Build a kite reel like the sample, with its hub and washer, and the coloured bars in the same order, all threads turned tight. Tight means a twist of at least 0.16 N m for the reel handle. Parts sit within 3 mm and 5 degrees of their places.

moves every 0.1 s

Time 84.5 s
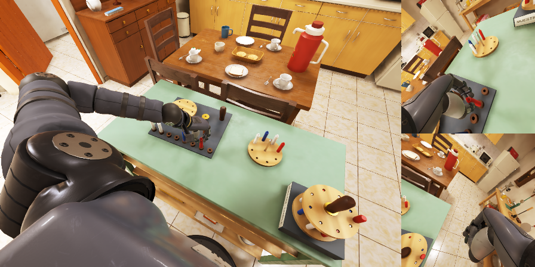C553 R624569276500600500563500577000t521544580i518548625m506544575r490540566l477539560e606504177 L497650352500600500412500452009t515465624i524441625m506441625r490460565l478461559e403569329 E539552

Ll501499497
Lt501489497i499507498m500506498r500500497l501499497
L500499500t501489497i499508498r500500497
L501492500t501488496l500500498
L505484500r500500497l500500498
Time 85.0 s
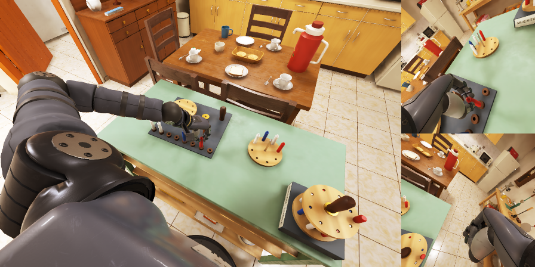C553 R624569276500600500563500577000t521544580i518548625m506544575r490540566l477539560e606504177 L497648352500600500412500452007t515464624i524442626m506442625r490460561l479460555e403568328 E539552

L521484499500502500500t501489496l500500498
L539489498500505500500t501490497i498506498r500499497l500499498
L551493498500506500500t501491497i498505498l500499498e537521520
L555496497500507501500m500504498r500499498
L556498497500507500500t501491497l500499498
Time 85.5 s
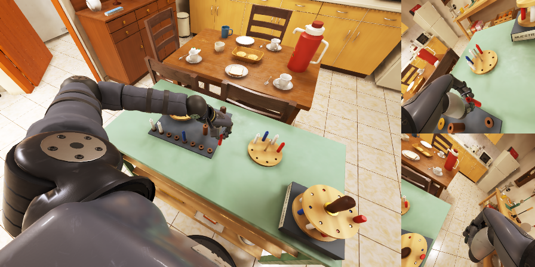C553 R624569276500600500563500577000t521544580i518548625m506544575r490540566l477539560e606504177 L521644350500600500408500461007t515464624i524442625m506442625r490459557l478459552e417576336 E539552

L555500497500507500500r499499499
L554500497500507500500t501490497i499506498m499505498
L554501496500508499500t502488496i499507498r499499499
L551504497500507499500t502487496m499506498r500498499
L545507498501505500500
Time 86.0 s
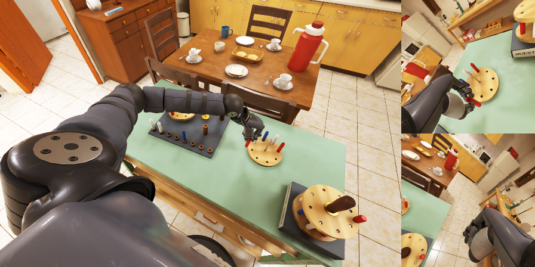C553 R624569276500600500563500577000t521544580i518548625m506544575r490540566l477539560e606504177 L550645348500600499403499474006t515464624i524442626m506443625r490457556l478458550e444585341 E539552

L528511498
L512512499500501499500t501489496m500505497e513504499
L502509500t501490497m500504498
Lt501491497i499506497
hold
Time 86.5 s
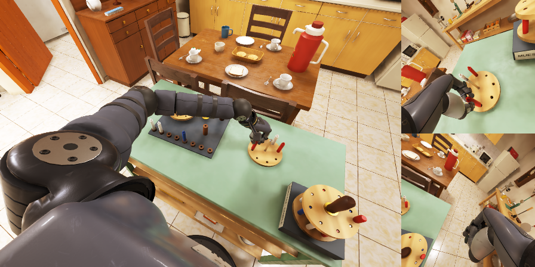C553 R624569276500600500563500577000t521544580i518548625m506544575r490540566l477539560e606504177 L556649348500600500403500475006t515464624i524442625m506443625r490457556l478458550e453588341 E539552

Li499506498m500503498
Lt501489497i498506498m500504498
Lt501487496i498507498m500505498
Li498508497
hold
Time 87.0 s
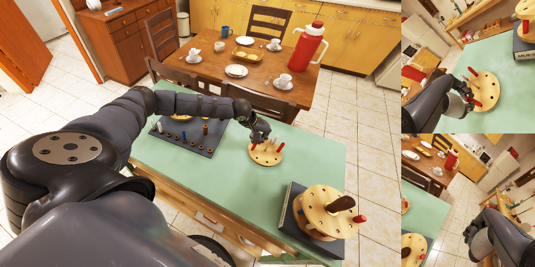C553 R624569276500600500563500577000t521544580i518548625m506544575r490540566l477539560e606504177 L555649348500600500403500475006t515463624i524442625m506443625r490457556l478458550e453588341 E539552

Lt501489496
L499501500500500499500
L498503500500500497500t501490497i498507498m500505498
L498505500
L499506500
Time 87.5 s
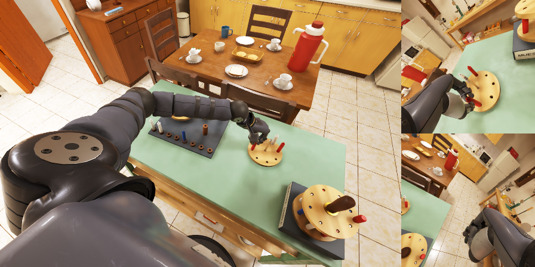C553 R624569276500600500563500577000t521544580i518548625m506544575r490540566l477539560e606504177 L555651348503600500403503475007t515464624i523442626m506443625r490457556l478458550e451588340 E539552

L500506500
L500505500m500504498
L500503500t501490497i499506498
Lt501491497m500503499
hold
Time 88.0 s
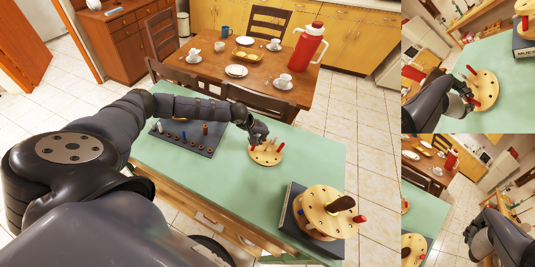C553 R624569276500600500563500577000t521544580i518548625m506544575r490540566l477539560e606504177 L555653348503600500403503475007t515464624i523442626m506443625r490457556l478458550e451589340 E539552

hold
Lt500496499i500503499m500502499
L500499500t500500501i499500500m500501500
L500498500t500502500i500498500m500499500
L500496500t500502500i500497500m500497500
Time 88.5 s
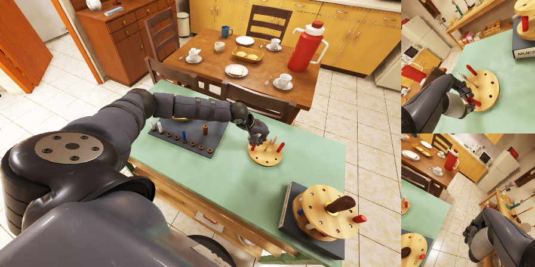C553 R624569276500600500563500577000t521544580i518548625m506544575r490540566l477539560e606504177 L555652348503600500403503475010t515466625i523441626m506442625r490457556l478458550e451589340 E539552

L500490500t500503500i500496500m500496500
L499482501t500506500i500494500m500493500r500501502l500501501
L492472502500498500500t500505500r500504504l501502505
L482467504500497500500i500497500r500501505l500502504
L467472508500495501500m501499500r500503505l501502504
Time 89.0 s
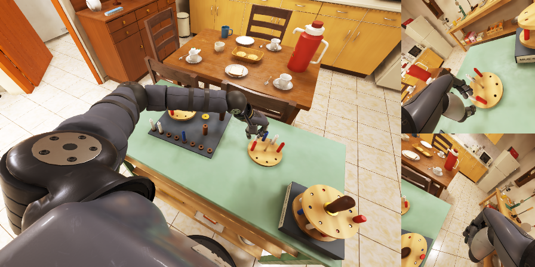C553 R624569276500600500563500577000t521544580i518548625m506544575r490540566l477539560e606504177 L549639350503600500404503472022t515472625i524434626m506435625r490459560l478460554e446584342 E539552

L454481511500494501500r500500506l500501504
L447490512500493501500
L446495512500493500500l500499503e452480491
L447498512499494500500r500500502l501500502
L447500513499495501500
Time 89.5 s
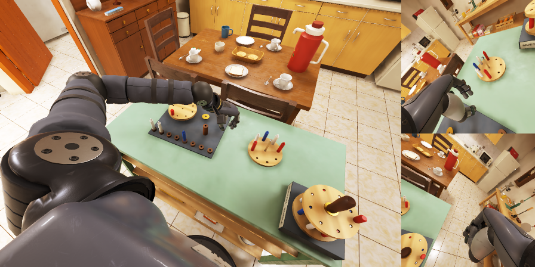C553 R624569276500600500563500577000t521544580i518548625m506544575r490540566l477539560e606504177 L521635356502600500408502460022t515472625i524434626m507435625r490460566l479461559e421574338 E539552

L447500513500495501500
L447500513500495501500
L446500513500495501500
L446500513499495500500
L447500513499495500500
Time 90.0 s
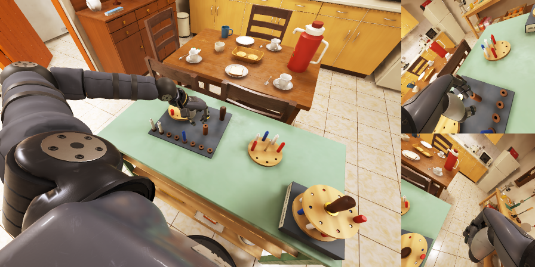C553 R624569276500600500563500577000t521544580i518548625m506544575r490540566l477539560e606504177 L491635364502600500413501452022t515472625i524434626m507435625r490460566l479461559e401561327 E539552

L447501513500495501500
L447501513500494501500
L446501513500494501500
L446502513500494501500
L448503512500493500500
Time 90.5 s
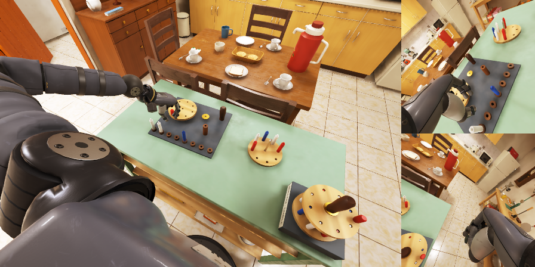C553 R624569276500600500563500577000t521544580i518548625m506544575r490540566l477539560e606504177 L462636372500600500419500442022t515472625i524434626m507435625r490460566l479461559e389548316 E539552

L454507511500494500500
L462511510500496501500
L478515506
L493515502
L500510500
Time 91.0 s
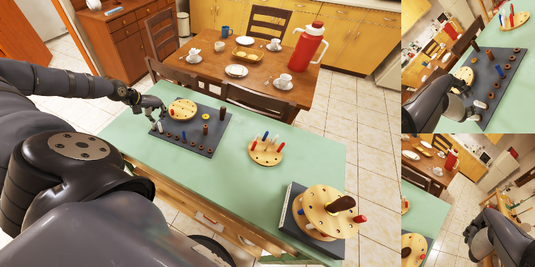C553 R624569276500600500563500577000t521544580i518548625m506544575r490540566l477539560e606504177 L449642375500600500422500438022t515472625i523434626m507435625r490460566l479461559e388545313 E539552

hold
hold
hold
hold
hold
L500501499
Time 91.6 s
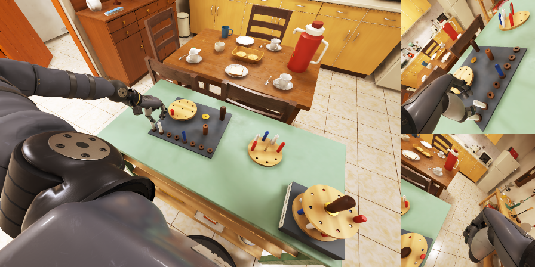C553 R624569276500600500563500577000t521544580i518548625m506544575r490540566l477539560e606504177 L449642375500600500422500438022t515472625i523434626m507435625r490460566l479461559e388546314 E539552

L499504498
L499510498
L500516499t500495500i500505500m500504500
L500517500t500494500i500506500m500505500
L500514501i500506500m500505500
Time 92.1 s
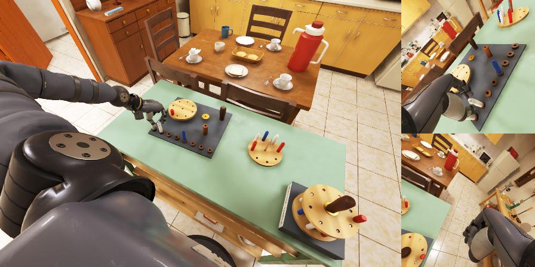C553 R624569276500600500563500577000t521544580i518548625m506544575r490540566l477539560e606504177 L449648374500600500422500438016t515469625i524438626m507438625r490460566l479461559e389548316 E539552

L500508500t500495500i500505500m500505500
Lt500496499i500503499m500502499
Lt501490497i499505498m499504498r500500498l500500498
Lt502484494i499508497m499506497r500500497
Lm499507497l501500497
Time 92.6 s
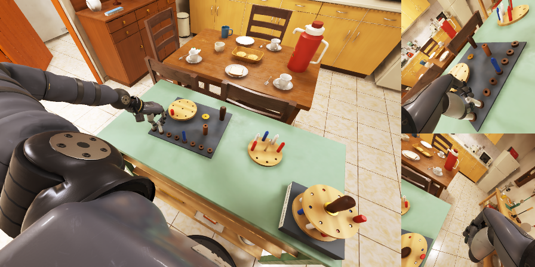C553 R624569276500600500563500577000t521544580i518548625m506544575r490540566l477539560e606504177 L449650374500600500422500438007t515464624i524442625m506441625r490460565l479461558e390549317 E539552

Li499508497r500500497
Lt501486495i498509497m500508497r500500497l501499497
hold
L500498500r500500497l500500498
L500491500i498508497m500507497r500500497l500500498
